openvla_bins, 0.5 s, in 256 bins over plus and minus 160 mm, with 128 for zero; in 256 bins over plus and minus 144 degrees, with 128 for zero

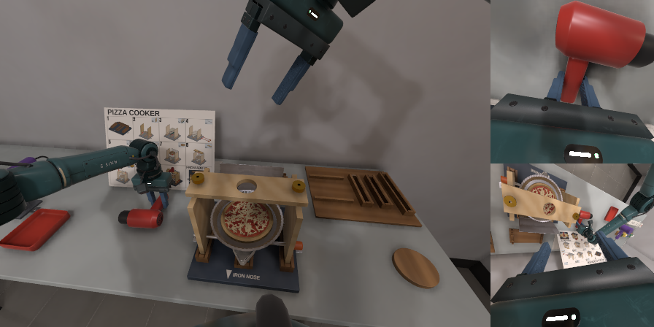R 18 -116 291, -47 66 59, -81 -4 -59, 88. L -298 140 664, -1 85 52, -100 -4 5, 30. Base. Camera 1296, 0 -79 -61

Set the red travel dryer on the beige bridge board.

128 128 128 128 128 128 203 150 72 78 132 131 121 2 128 128 128
